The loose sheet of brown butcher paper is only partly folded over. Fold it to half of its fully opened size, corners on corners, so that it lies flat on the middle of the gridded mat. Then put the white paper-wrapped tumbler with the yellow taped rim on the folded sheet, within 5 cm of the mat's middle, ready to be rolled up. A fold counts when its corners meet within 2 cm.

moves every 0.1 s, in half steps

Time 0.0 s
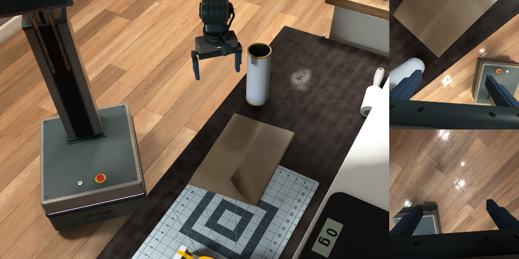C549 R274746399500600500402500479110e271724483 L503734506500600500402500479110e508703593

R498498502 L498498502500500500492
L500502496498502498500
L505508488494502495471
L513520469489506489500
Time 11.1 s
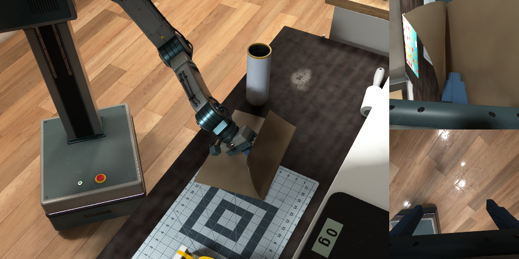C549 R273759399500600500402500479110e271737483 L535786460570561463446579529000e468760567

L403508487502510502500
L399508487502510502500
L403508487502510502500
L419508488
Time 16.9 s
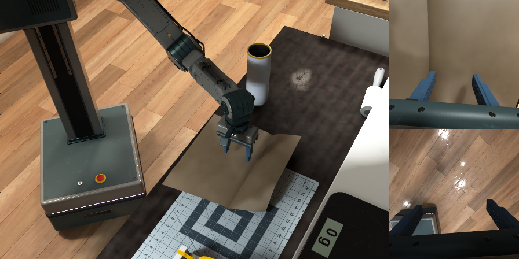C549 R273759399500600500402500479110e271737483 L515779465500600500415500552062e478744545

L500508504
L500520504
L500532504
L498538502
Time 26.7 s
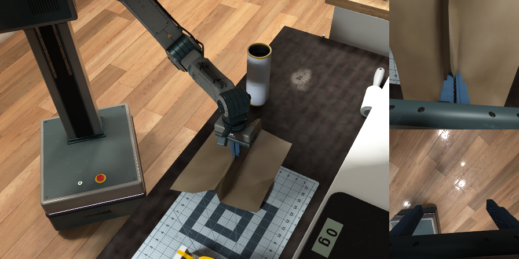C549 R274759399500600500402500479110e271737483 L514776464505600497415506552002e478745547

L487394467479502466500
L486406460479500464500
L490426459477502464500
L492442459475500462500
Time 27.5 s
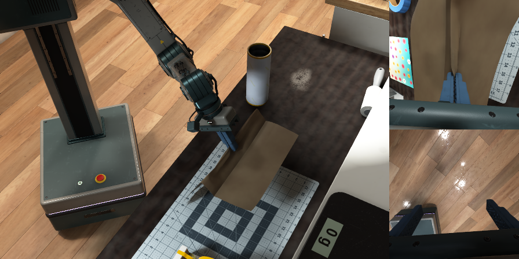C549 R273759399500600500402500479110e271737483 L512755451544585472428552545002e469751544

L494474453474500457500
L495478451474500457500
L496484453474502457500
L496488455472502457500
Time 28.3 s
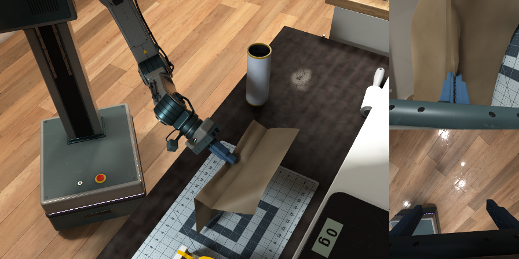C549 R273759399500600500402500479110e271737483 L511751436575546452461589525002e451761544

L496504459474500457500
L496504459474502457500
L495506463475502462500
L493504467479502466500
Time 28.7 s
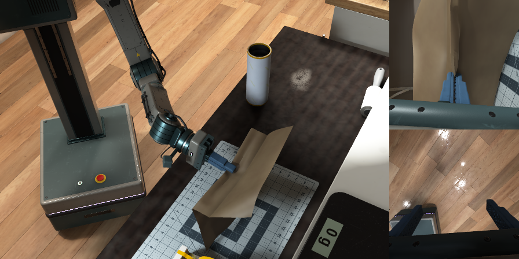C549 R273759399500600500402500479110e271737483 L510752429582521447483598511002e444763544

L494502479484502476500
hold
hold
hold
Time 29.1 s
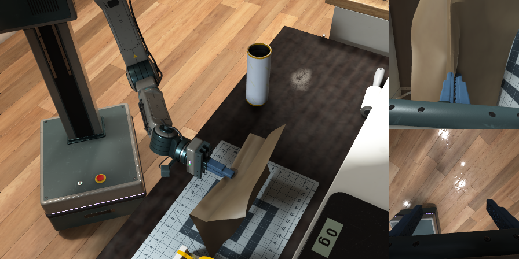C549 R273759399500600500402500479110e271737483 L509753426583509445493600505002e441764543

hold
hold
hold
hold
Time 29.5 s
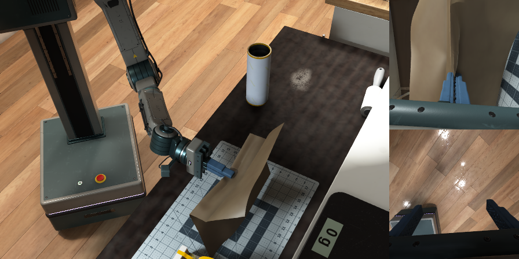C549 R273759399500600500402500479110e271737483 L509753426583509445493600505002e441764543

hold
hold
hold
hold
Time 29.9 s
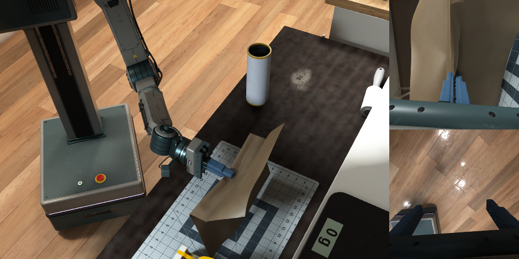C549 R273759399500600500402500479110e271737483 L509753426583509445493600505002e441764543

hold
hold
L495506506502500502500
L487518509
L476538518503500506500
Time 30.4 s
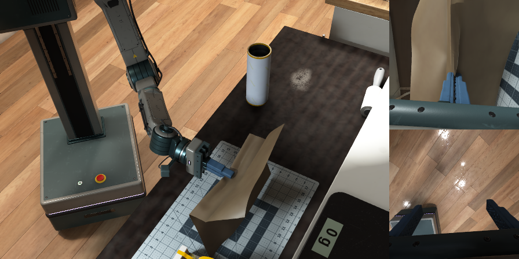C549 R273759399500600500402500479110e271737483 L509754427583510445492600505002e441764543

L466556523505500509500
L466566525510500517500
L468570521516500524500
L478568516519500530500
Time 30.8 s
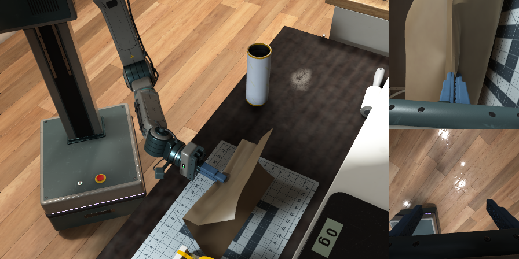C549 R273759399500600500402500479110e271737483 L504763430582518446485598510002e437767547

L485566513523500534500
L493562507523500536500
L498556504525500538500
L500554502525500538500
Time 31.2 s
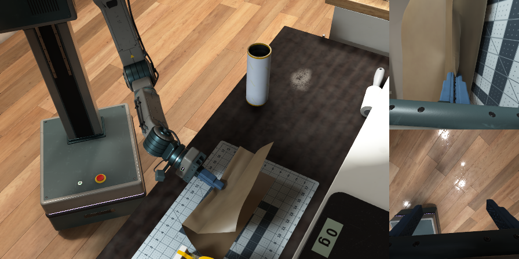C549 R273759399500600500402500479110e271737483 L502774431577540450467592522002e438766546

L500552500523500536500
L500548500519500532500
L500542502516500526500
L500526502
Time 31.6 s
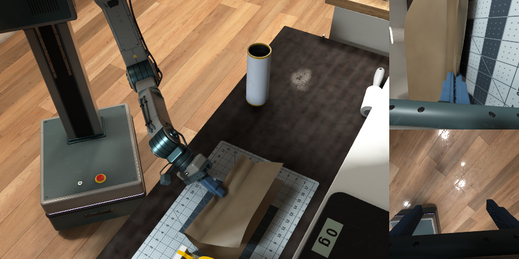C549 R273759399500600500402500479110e271737483 L502782431568558455451581532002e442763542

hold
L500504502
hold
hold
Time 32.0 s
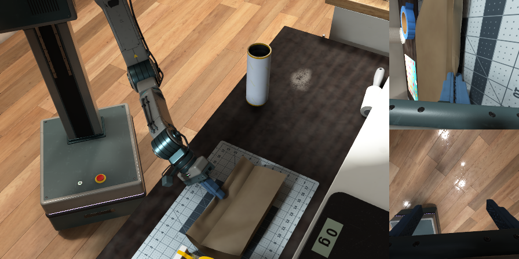C549 R273759399500600500402500479110e271737483 L502784431566561457449579534002e442763542

hold
hold
hold
hold
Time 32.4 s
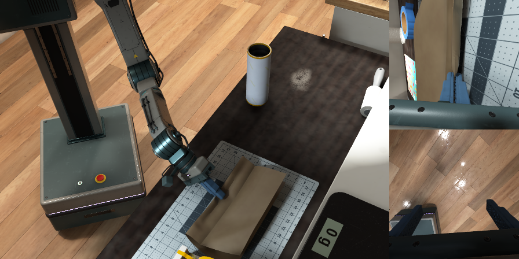C549 R273759399500600500402500479110e271737483 L502784431566561457449579534002e442763542

hold
hold
hold
L500500502503500506500
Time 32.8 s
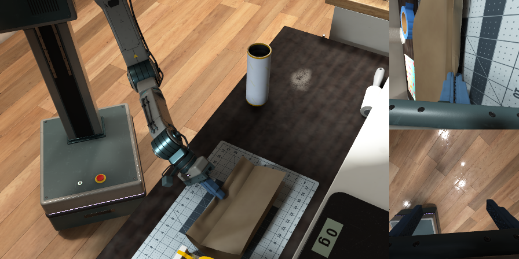C549 R273759399500600500402500479110e271737483 L502784431566561457449579534002e442763542

L500502502509500513510
L500502504514502521506
L498500504517502528508
L495498506519500530500
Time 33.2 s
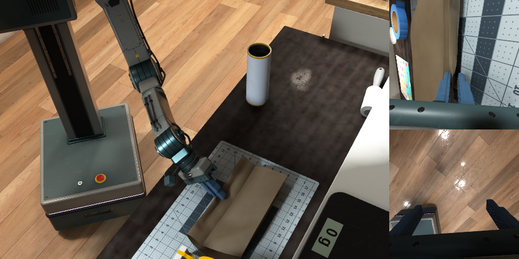C549 R273759399500600500402500479110e271737483 L502785431560570460442572538012e445761539

L495498506521500532500
L493496505521500532507
L493498505521500534512
L493498505521500534500
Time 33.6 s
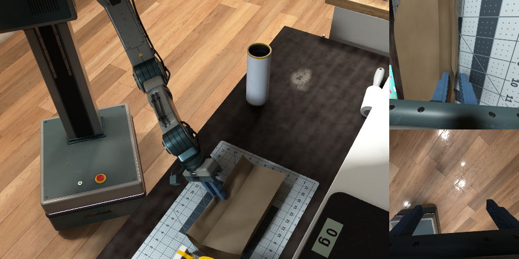C549 R273759399500600500402500479110e271737483 L501785432547583469431556546018e449756534

L493498505521500534506
L493498507519500532500
L491498507519500530505
L491498507517500528500
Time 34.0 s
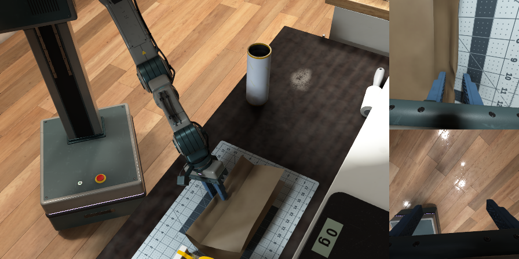C549 R273759399500600500402500479110e271737483 L500785432531593479423537551029e454750528

L491498507517500528506
L491500509517500528500
L491500507516500526507
L491502507516500526500
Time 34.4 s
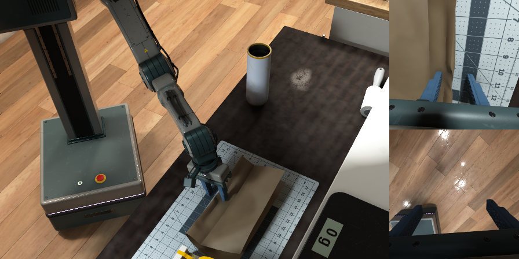C549 R273759399500600500402500479110e271737483 L499786433517598489418520554042e457744524

L491502507516500524503
L491504507517500528500
L493504507517500528500
L495492506514500521500
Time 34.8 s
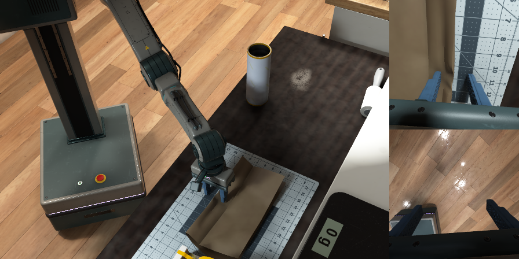C549 R273759399500600500402500479110e271737483 L497787434503600498417503555045e459738518

L500474504507500511492
L508452497500500502500
L517438492496500496485
L523444486
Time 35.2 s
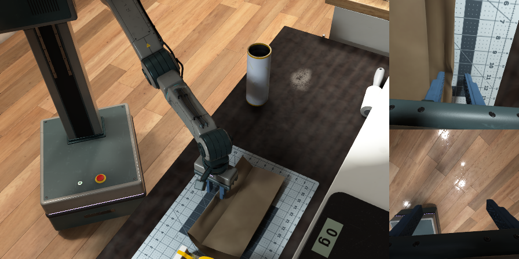C549 R273759399500600500402500479110e271737483 L498782434499600500417499555030e461733516

L526460484
L519478488
hold
hold
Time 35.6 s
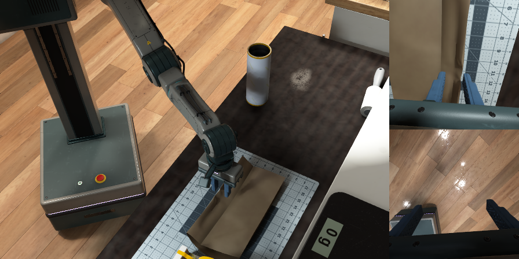C549 R273759399500600500402500479110e271737483 L502777431500600500417500555030e462729513

hold
hold
hold
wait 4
L495496493498500498500
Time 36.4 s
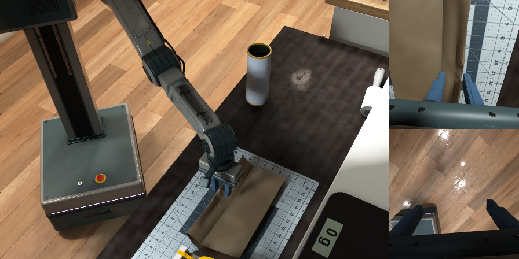C549 R273759399500600500402500479110e271737483 L502777431500600500417500555030e462729513

L488496479495500491500
L478494456490500483500
L470492433484500476500
L462490414481500470500
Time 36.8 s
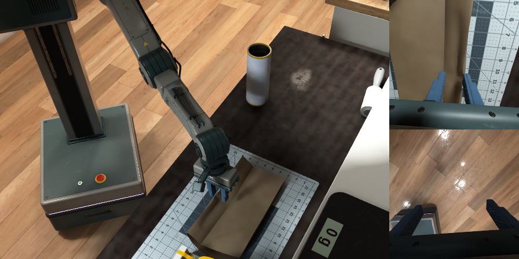C549 R273759399500600500402500479110e271737483 L500777427505600497417506555030e458729511

L458492408479500468500
L461504420481500470500
L467518441484500476500
L475530468489500485500
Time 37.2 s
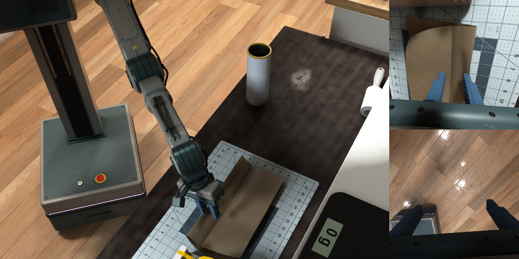C549 R273759399500600500402500479110e271737483 L494777413521597486419525553030e450728506

L481536490
L483536506
L485534511
L487528511
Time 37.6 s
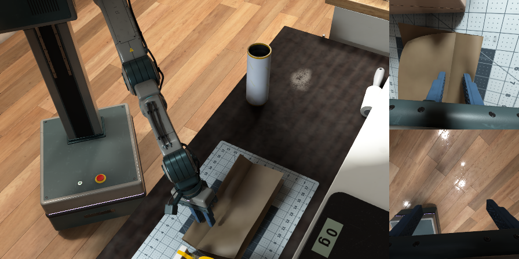C549 R273759399500600500402500479110e271737483 L490783411526595483421531552030e447731506

L491522509
L493508507
L497490506
L501466506
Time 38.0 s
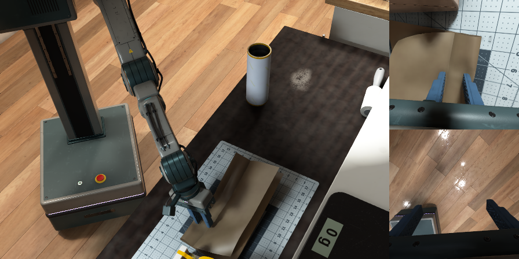C549 R273759399500600500402500479110e271737483 L489785412526595483421531552029e446733507

L509446511
L522438526
L531446539
L531462539
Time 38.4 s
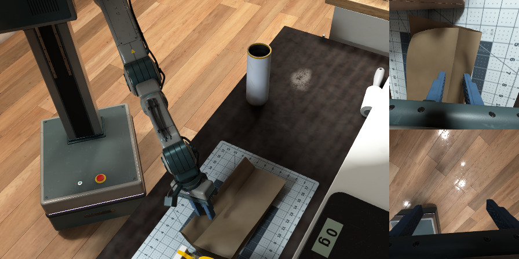C549 R273759399500600500402500479110e271737483 L491777414526595483421531552030e448735510

L525476532
L516484520
L507492511
hold
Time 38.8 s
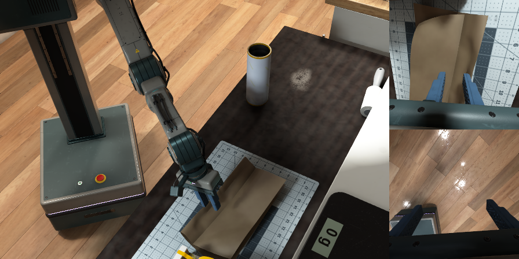C549 R273759399500600500402500479110e271737483 L494774418526595483421531552030e451737512

hold
hold
hold
hold
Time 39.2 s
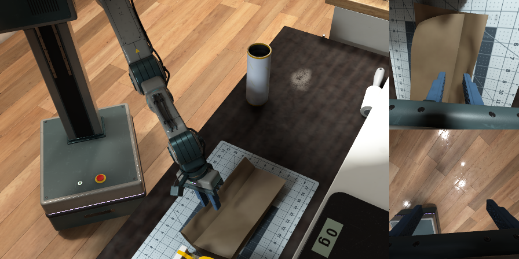C549 R273759399500600500402500479110e271737483 L495774418526595483421531552030e451737512

L502498502
hold
hold
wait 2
L509496513
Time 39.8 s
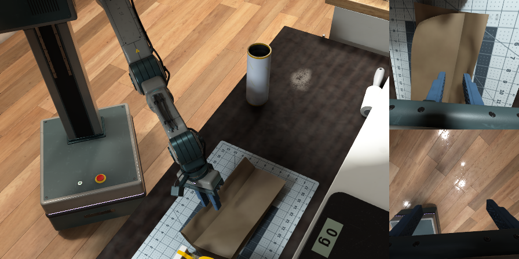C549 R273759399500600500402500479110e271737483 L495775418526595483421531552030e451737512

L520496526
L539498552502500502500
L557498574502500504500
L573498595503500506500
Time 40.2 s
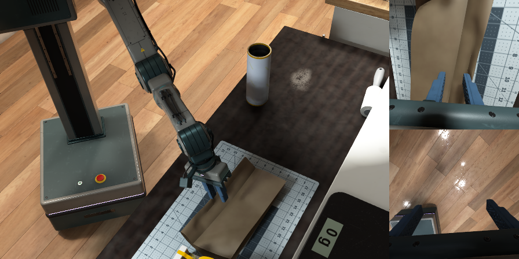C549 R273759399500600500402500479110e271737483 L501775426525596484420530552030e455739517

L584498608503500506500
L588496613503500506500
L586498612503500506500
L575506597504500504500
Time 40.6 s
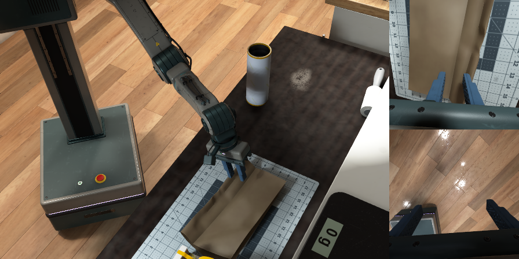C549 R273759399500600500402500479110e271737483 L515775443522597485419526553030e467743531

L559518580504500504500
L535532554
L513542531
L499546516
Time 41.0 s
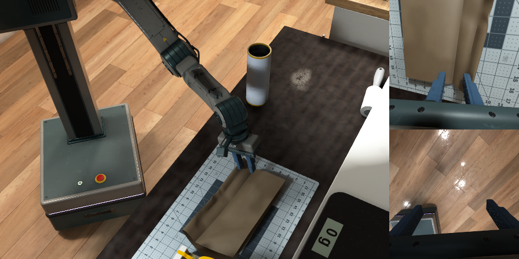C549 R273759399500600500402500479110e271737483 L521780451520597487419524553030e473744539

L491544511
L489536507
L491528507
L495508506
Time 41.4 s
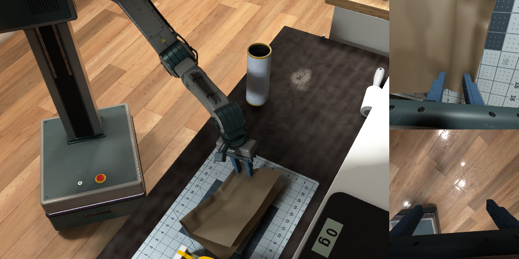C549 R274759399500600500402500479110e271737483 L520786452520597487419524553029e472747541

L498486504
L500458502
L500436500
L500432500
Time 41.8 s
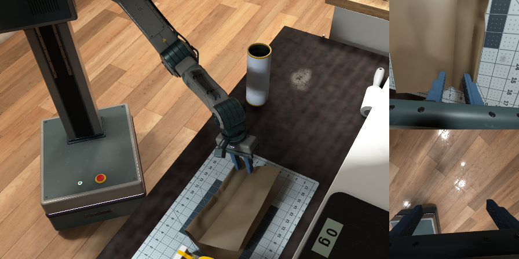C549 R274759399500600500402500479110e271737483 L520780452520597487419524553030e473746541

L498444502
L498464504
hold
L500490502
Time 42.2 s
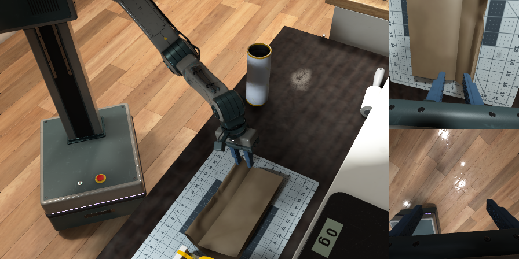C549 R273759399500600500402500479110e271737483 L519775453520597487419524553030e474745541

hold
hold
hold
hold
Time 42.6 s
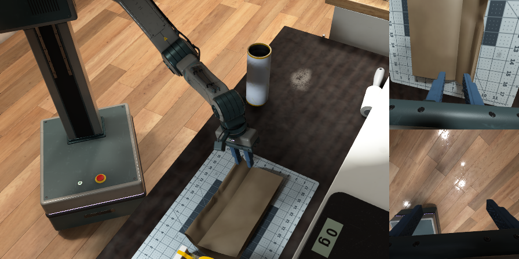C549 R273759399500600500402500479110e271737483 L519774453520597487419524553030e474744541

hold
hold
L498498500
hold
hold
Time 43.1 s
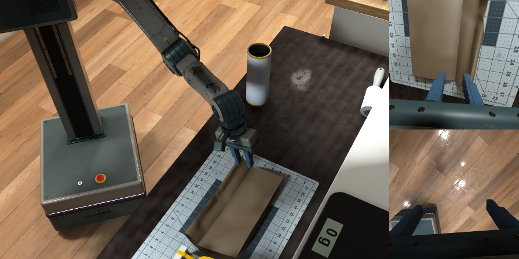C549 R273759399500600500402500479110e271737483 L519774452520597487419524553030e474744540

L498496502
hold
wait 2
L494508501505500509497
L490518499510500517495
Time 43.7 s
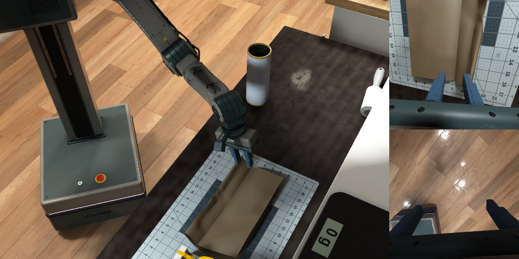C549 R273759399500600500402500479110e271737483 L519775452518598488418522554030e474744540

L484532499516500526500
L482542500517500528500
L480548504516500526503
L481550506512500519500
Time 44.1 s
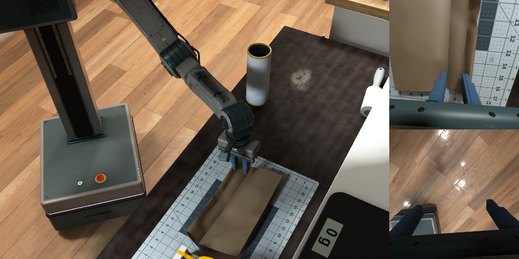C549 R273759399500600500402500479110e271737483 L517781452505600496417507555025e473741534

L487544509509500513500
L491536505503500506515
L500522502500500500500
L506512497496500496518
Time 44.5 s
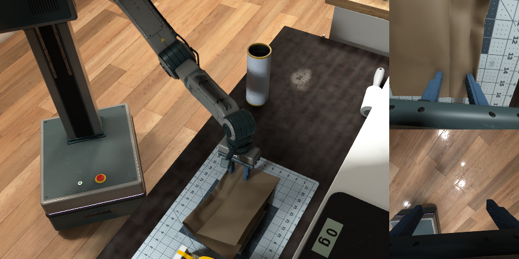C549 R273759399500600500402500479110e271737483 L515787453500600499416501555050e472740533

L515504493
L519506490498500498519
L523506486
L521504488502500500500
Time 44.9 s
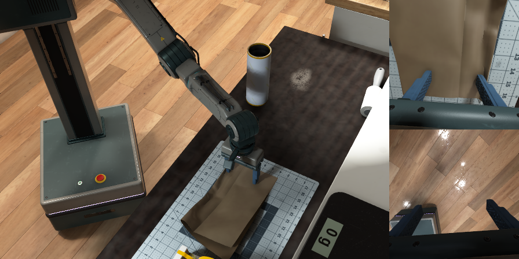C549 R273759399500600500402500479110e271737483 L518787451501600499416501555077e473738531

L517494490500500498497
L513480495500500498490
L506454499498500498490
L504432502498500498490
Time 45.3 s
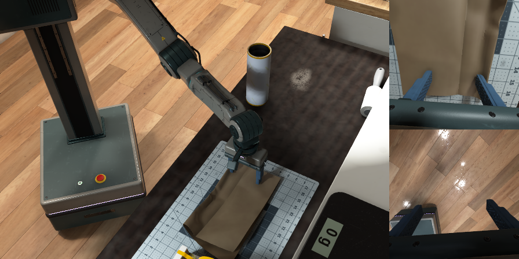C549 R274759398500600500402500479110e271737483 L520784449501600499416501555067e474736528

L500430502
L500442502500500500510
L500464502
hold
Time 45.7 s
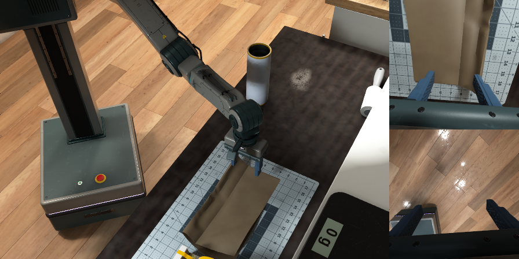C549 R273759399500600500402500479110e271737483 L520776450501600499416502555066e475734528

L500492502
hold
hold
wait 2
L491498493498498500497
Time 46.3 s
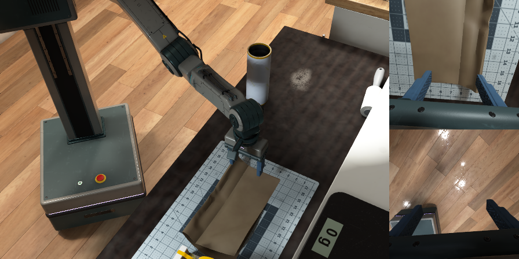C549 R273759399500600500402500479110e271737483 L520775450501600499416501555076e475734528

L482498480494496503500
L462496458487494505500
L446496435483490508477
L426496413479488512500
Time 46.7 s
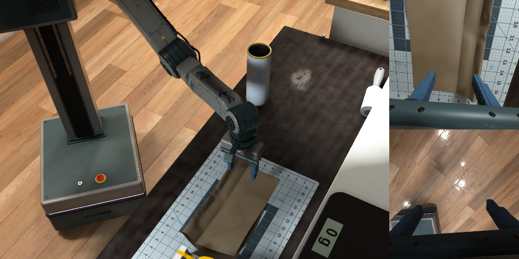C549 R273759399500600500402500479110e271737483 L516776444499600494415502552053e473734526

L417496400474484516487
L410496393472484516500
L410496391470482515489
L410494391470484515500
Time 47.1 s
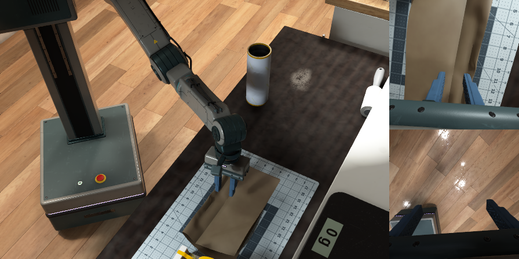C549 R273759399500600500402500479110e271737483 L502775428492598480410502544029e466733519

L415498398472484516500
L429514419479488512500
L449532445483490508500
L469548471
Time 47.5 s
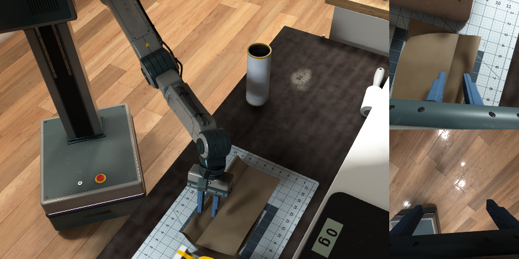C549 R273759399500600500402500479110e271737483 L490777413487594467407500537029e460732514

L485554491494498503497
L492550499498500502500
L496540504498500500509
L502524502498500496500
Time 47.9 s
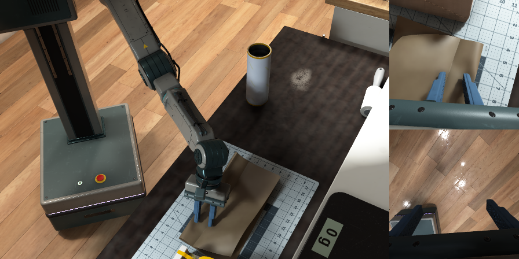C549 R273759399500600500402500479110e271737483 L488785412486593465407500537029e458733514

L508512499499500494524
L516506498
L520506496500500498540
L523506494500500500525
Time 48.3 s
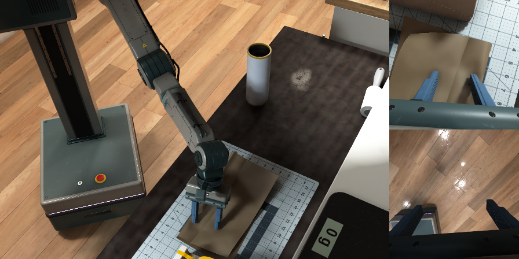C549 R273759399500600500402500479110e271737483 L490786411488593464407502536064e458732513

L518506496
L516500499
L510490503
L505472509
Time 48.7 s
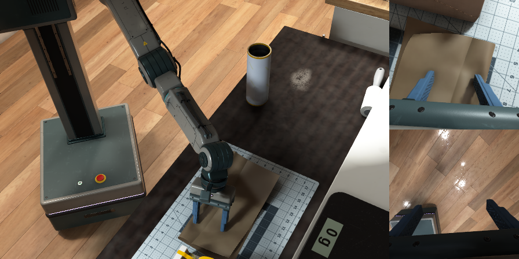C549 R273759399500600500402500479110e271737483 L492786410487593465407501537068e460729511

L503454512
L499450514
L499458512
L497472508
